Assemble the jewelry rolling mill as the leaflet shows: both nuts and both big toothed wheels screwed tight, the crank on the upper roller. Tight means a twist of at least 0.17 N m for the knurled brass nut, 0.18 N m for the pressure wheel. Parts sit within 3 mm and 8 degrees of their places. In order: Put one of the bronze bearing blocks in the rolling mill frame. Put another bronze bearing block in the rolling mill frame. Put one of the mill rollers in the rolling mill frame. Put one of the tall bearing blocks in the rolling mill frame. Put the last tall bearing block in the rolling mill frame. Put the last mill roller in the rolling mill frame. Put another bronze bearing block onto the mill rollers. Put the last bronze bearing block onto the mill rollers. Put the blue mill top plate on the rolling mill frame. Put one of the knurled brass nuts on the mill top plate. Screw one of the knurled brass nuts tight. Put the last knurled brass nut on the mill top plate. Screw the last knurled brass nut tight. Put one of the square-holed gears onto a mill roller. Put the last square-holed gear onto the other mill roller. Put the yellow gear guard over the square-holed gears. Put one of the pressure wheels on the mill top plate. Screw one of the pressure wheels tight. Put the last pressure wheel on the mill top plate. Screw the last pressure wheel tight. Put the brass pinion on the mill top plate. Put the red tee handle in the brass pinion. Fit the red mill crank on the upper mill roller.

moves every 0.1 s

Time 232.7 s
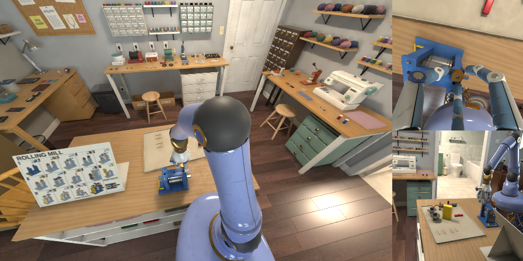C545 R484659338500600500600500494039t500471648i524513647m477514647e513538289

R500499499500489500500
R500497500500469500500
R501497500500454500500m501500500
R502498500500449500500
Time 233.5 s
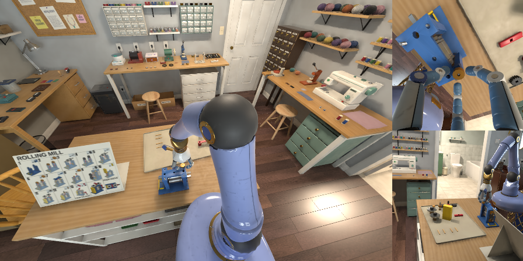C545 R484658337501600499576500565036t500474647i522513647m478513647e516537290

hold
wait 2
R501501501
hold
R500500500
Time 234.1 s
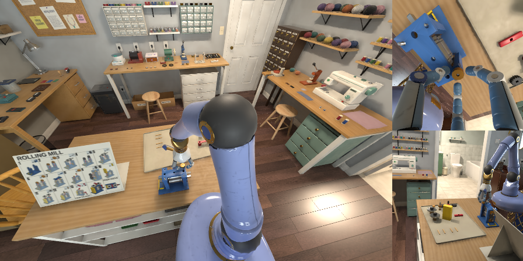C545 R485658337500600499576500565036t500474647i522513647m478513647e516537290

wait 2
Rt500504500i498498500m503498500
Rt500509500i493495500m508496500
Rt500513500i490494500m511494500
Rt500506500i490494500
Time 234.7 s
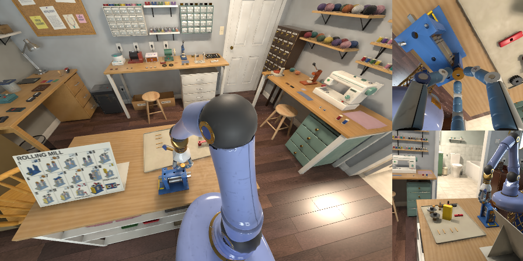C545 R485658337500600499576500565023t500481647i518510647m484510647e516537290

Rt500501499i500500499
Rt500508496i492495495m506497496
Rt500517492i481489489m516491490
Rt500524488i472484482m523486483
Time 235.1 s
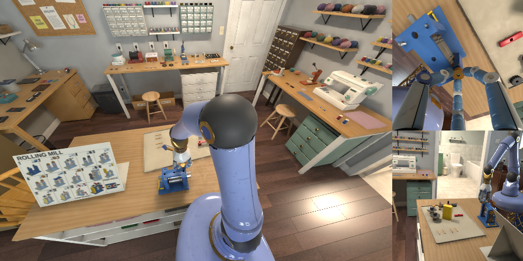C545 R485658337500600499576500565017t500484647i517510647m488507646e516537290

Rt500519490i477486486m519489487
Rt500519490i476486485m520489487
R500501501500502500500t500521488i473484482m521488485
R500504501500513500500t500518490i474485483m518491488
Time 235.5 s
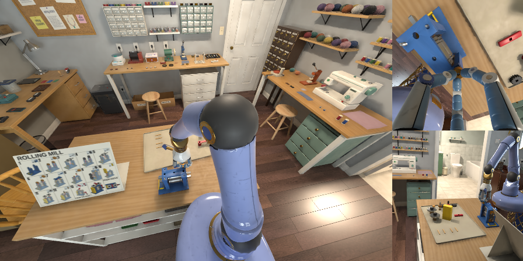C545 R484657338500600500577500564010t500489644i514507645m489505645e516537290

R500507501500524500500i478488486m520490486
R499507501500530500500t500516491i476488485m520489486
R499507502499529499500i474488484m520488485
R499507503499519499500t500517490i472489483m520486484
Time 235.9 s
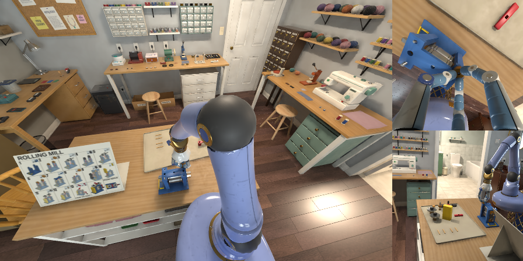C545 R484657338500600499596500529011t500489644i518504646m493509645e514537289

Rt500518490i470489482m520484483
Ri469489481m521483482
hold
R500508503500503499500
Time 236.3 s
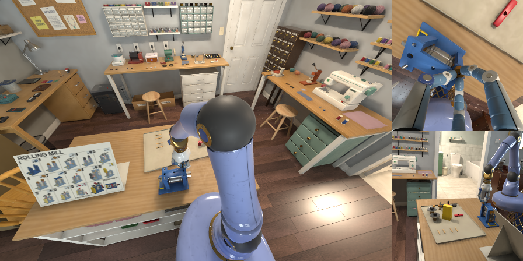C545 R484657338500600500597500526011t500489644i518504646m493509645e514537289

R500508503500510499500
R500508503500516500500
R500508503500513500500
hold
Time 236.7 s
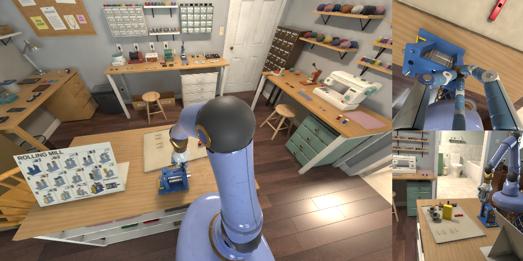C545 R484657338500600500599500511012t500489644i519503646m494510644e514537289

hold
Ri468489480m521484482
Rt500510494i475493487m513488489
Rt500496500i491501496m498497498
Rt500486503i502508501m487504502
R500507503499501499500t500484503i505510501m484505502
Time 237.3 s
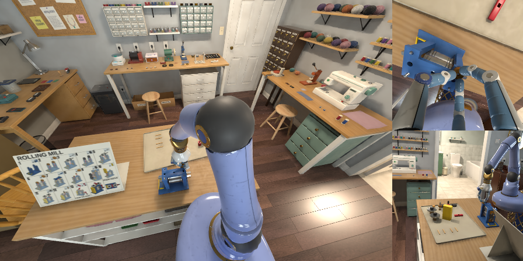C545 R484658338500600500599500510015t500487642i518503644m489511644e514537289

Rt500482504i507512502m483505503
Rt500483504i506510502m490502502
Rt500496501i501503501m497499501
Rt500502500i499500500m501499500
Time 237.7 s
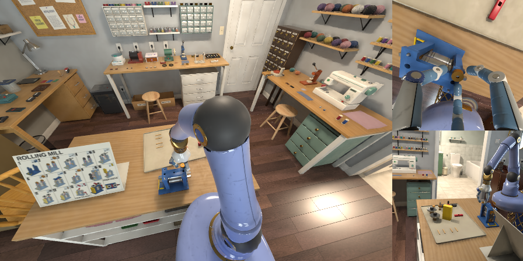C545 R484659338500600499600500510042t500469647i524515647m476514647e513538289

Rm502499500
Rt500503500
Rt500502500
hold
R501499501t500498500i502501500m498501500
R502490504t500492500i507504500m493504500
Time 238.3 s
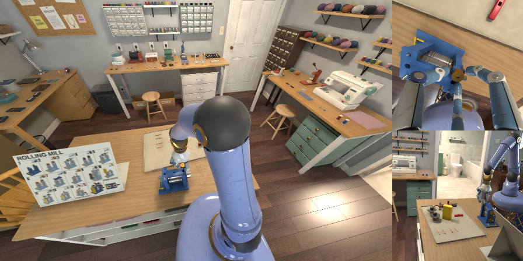C545 R484659338500600499600500510036t500474647i523514647m477513647e513538289

R505482509t500488500i510505500m490506500
R514484525500499500500
R522491541500497500500
R526499550500496500500
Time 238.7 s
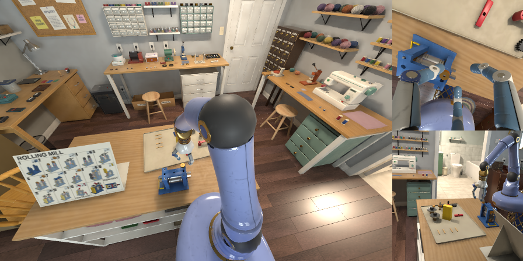C545 R490653348500600499599500512058t500462647i532518647m468519647e515538292

R528504552500495500500
R529507552500495500500
R529510552501494500500e506519537
R528512552501494500500e508522538
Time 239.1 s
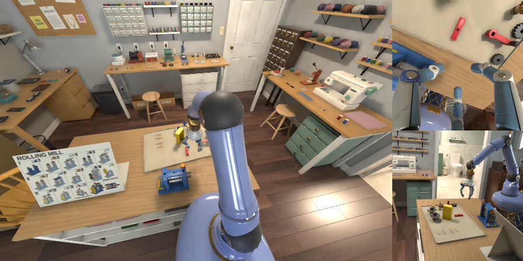C545 R500655368500600498598500518060t500462647i533519647m467519647e516545307

R528513552501494500500
R528514552501493500500
R528516552502493500500
R527519551502494500500
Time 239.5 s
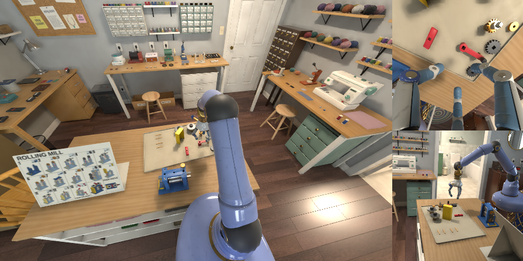C545 R514661393501600498596500529060t500462647i533519647m467519647e520558324

R526522549501495500500
R524526546501495500500
R522529541502496500500
R515528529502498500500
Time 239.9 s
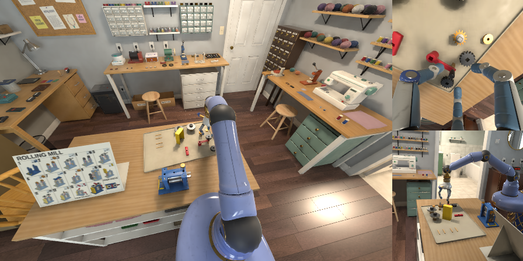C545 R523671411501600498593500536060t500462647i533519647m467519647e525577339

R508524517
R502515507
R499505502
hold
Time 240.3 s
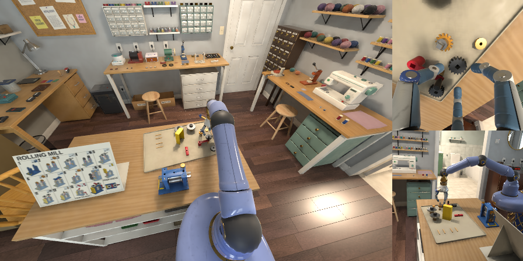C545 R527679417501600499593500537060t500462647i533519647m467519647e527585342

hold
hold
R499506500
R499513501
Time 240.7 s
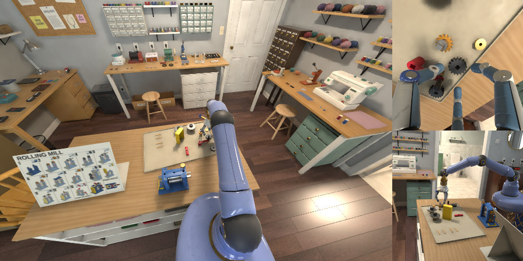C545 R526679417501600499593500537060t500462647i533519647m467519647e527586343

R499518501501499500500
R499520500
R500518500
R500516500
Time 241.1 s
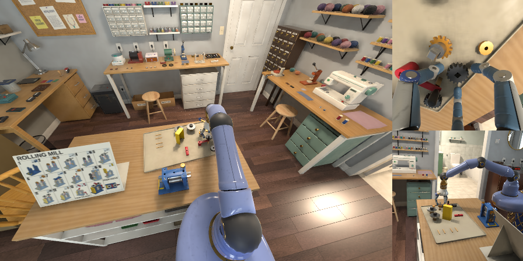C545 R526688418501600500593499537060t500462647i533519647m467519647e526590344

R500510500
hold
hold
Rt500503500i498499500m503498500
Rt500509500i493496500m507495500
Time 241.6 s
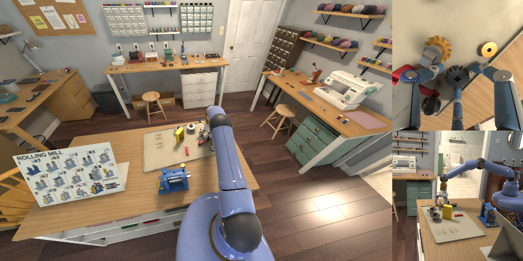C545 R526690418501600500593499537059t500462647i533519647m467519647e526591345

Rt500513500i490494500m511494500
Rt500513500i490494500m511494500
Ri490494500m510494500
Rt500504498i495497498m505497498
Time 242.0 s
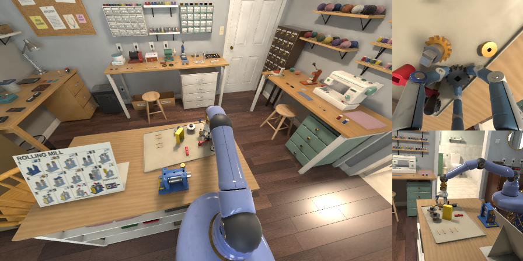C545 R526690418501600500593499537037t500474648i523513647m476514647e526591345

Rt500509495i489494494m512492493
Rt500515492i483491490m519489489
Rt500512495i486493493m516490492
Rt500509497i490495496m512492495
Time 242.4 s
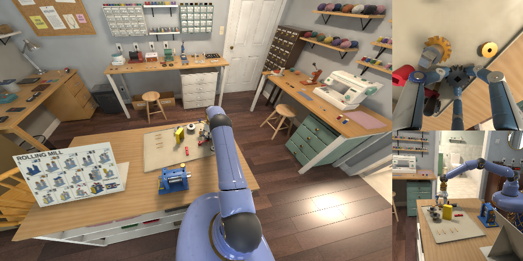C545 R526691418501600500593499537035t500475646i522512646m477514646e526592345

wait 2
R500495500t500509496
R499490500
R499487500
R499487500
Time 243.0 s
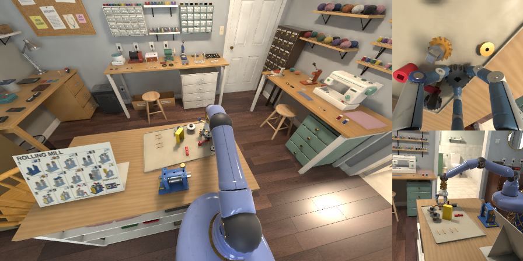C545 R526688418501600500593499537036t500475646i522512646m477513646e526590344

R500492500t500511496i488493495m514491494
Rt500512495i486492493m516490492
Rt500514494i484491492m518489491
R500499500
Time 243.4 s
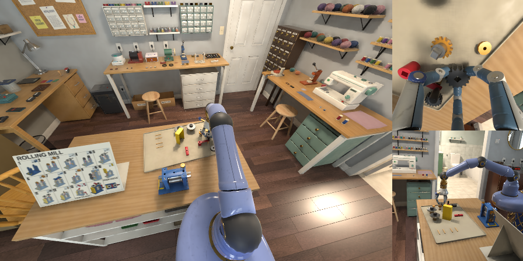C545 R526685418501600500593499537035t500475646i522512645m477513646e526589344

R500497500i484492493
R499486499501499500500
R497473497501498500500
R494463492500497500500
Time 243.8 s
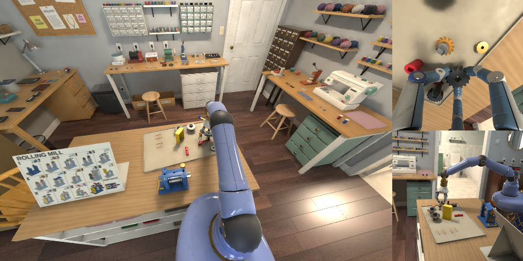C546 R525682417501600501592499538035t500475646i522512645m477513646e526584342

R491462487499496500500
R485469477499494499500
R479481469500493499500
R476496465499493500500
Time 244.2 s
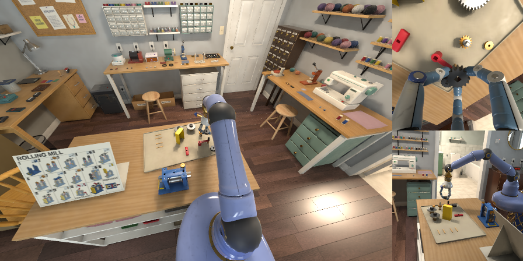C545 R519667408501600502589498546035t500475646i522512645m477513646e523569334

R476508464499493500500
R478517466499493499500
R478521467499493499500
R480526470499494500500
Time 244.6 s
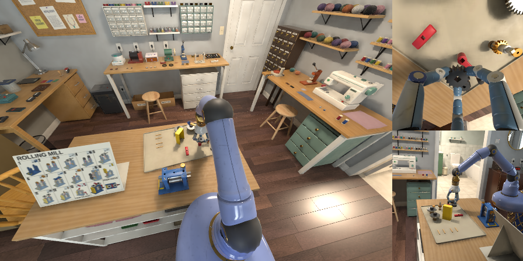C545 R509674393502600501583498555035t500475646i522512645m477513646e518563328

R482530473499495500500
R486530479500497500500m517488492
R491528486500498500500
R496522492
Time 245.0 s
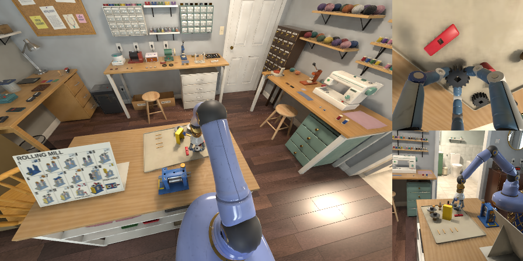C545 R503687384502600501580498560035t500475646i522512645m476513646e513565329

R499515497
R500507499
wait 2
R500501500t500507498i492495497m509494497
Rt500501500i499500500m501500500
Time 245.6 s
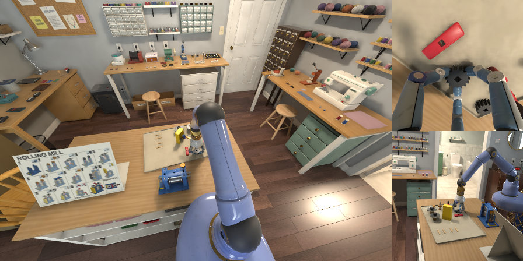C545 R503691384502600501580498560036t500475646i522513646m476513646e513567330

Rt500499500i501500500m499500500
Rt500498500i501501500m499501500
Rt500498500i502501500m498501500
Rt500497500i502501500m498501500
Rt500489500i509505500m492505500
Rt500487500i509505500m490506500
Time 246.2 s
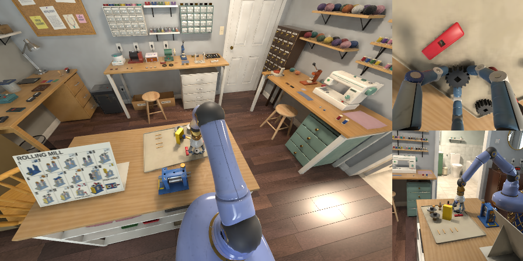C545 R503691383502600501580498560047t500468645i527516646m472516646e513567330

Rt500486501i510506501m489506501
Rt500490501i507504501m492505501
Ri506503501m494504501
Rt500499500i499499500m501500500
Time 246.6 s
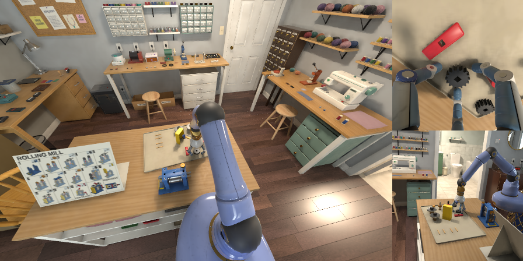C545 R503691384502600501580498560066t500458646i534520646m464521646e513567330

Rt500508499i489494498m511494498
Rt500515497i482489494m519489495
Rt500517496i480488493m520488493
R500495501t500522494i476486489m524486490
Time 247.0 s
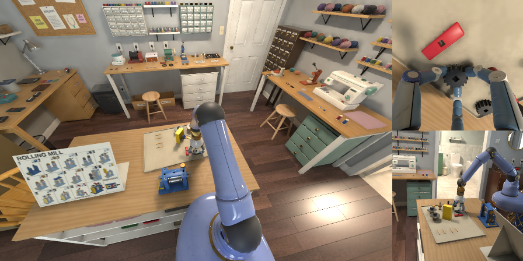C545 R503691383502600500580498560037t500470644i521511643m478513643e513567330

R499483501t500518494i480489490m521489490
R502471507502497500500t500520493i479488489m522488489
R508462518505491499500i479488489m522487489
R514462532508485498500e516487494
